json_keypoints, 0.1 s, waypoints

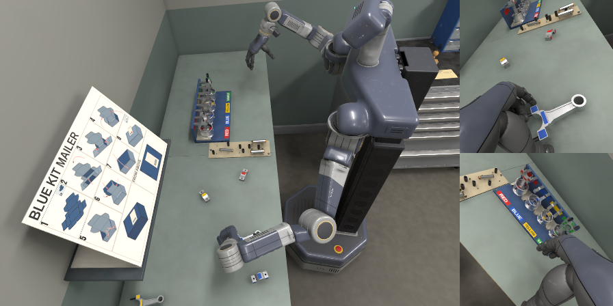R 421 -366 243, -23 -11 -97, 87 41 -26, 96, tips 15 -12 123, 21 106 124, 4 106 125, -13 107 122, -28 104 102. L 406 471 18, -21 -13 -97, -56 83 1, 48, tips 14 -4 125, 15 -90 125, 6 -43 74, -10 -40 66, -21 -39 59. Base. Camera 263 890 1074, 19 -61 -77, -98 -19 -9
{"right": {"points": [449.6, -352.7, 358.4, 370.7, -389.6, 257.6, 472.2, -342.2, 227.5], "thumb": [14.9, -12.0, 123.1], "index": [21.1, 105.6, 124.2], "middle": [4.0, 106.3, 125.3], "ring": [-12.5, 106.7, 121.6], "little": [-28.2, 104.4, 102.2]}, "left": {"points": [431.6, 487.4, 134.4, 387.5, 499.6, 18.4, 425.2, 443.1, 18.0], "thumb": [14.4, -3.5, 124.5], "index": [14.8, -89.8, 125.5], "middle": [6.4, -43.1, 74.2], "ring": [-9.7, -40.2, 66.0], "little": [-21.1, -38.9, 59.5]}, "base": [0.0, 0.0, 0.000]}

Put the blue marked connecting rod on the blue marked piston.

{"right": {"points": [449.5, -352.5, 358.5, 370.9, -390.0, 257.7, 472.3, -342.4, 227.6]}, "left": {"points": [430.9, 487.8, 135.0, 389.4, 497.1, 18.5, 424.1, 445.2, 18.8], "thumb": [14.4, -6.5, 124.5], "index": [14.8, -85.8, 125.5], "ring": [-9.8, -40.1, 66.1], "little": [-20.8, -38.8, 59.4]}, "base": [0.1, -0.5, 0.000]}
